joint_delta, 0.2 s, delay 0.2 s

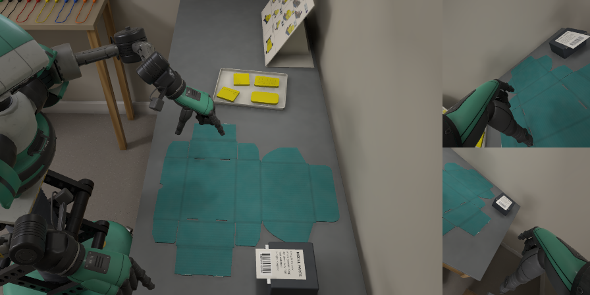R joints 53 114 -25 121 103 -63 21, 427 -397 212, 0 0 -100, 100 0 0, 72, tips 15 -12 123, 16 105 124, 6 43 75, -10 40 69, -21 38 61. L joints 102 28 -69 99 60 -97 64, 555 36 202, 0 0 -100, -100 0 0, 72, tips 15 12 123, 15 -105 124, 6 -44 75, -10 -40 66, -21 -39 60. Torso joints 200. Base. Camera 638 -731 973, -2 68 -73, 100 3 -1

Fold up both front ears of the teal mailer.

R541448450493485490488499t500500500i500500500m500500500r500500498l500501499 L500499499499500501500499t500500500i500500500m500500501r500500500l500500500 B500500500
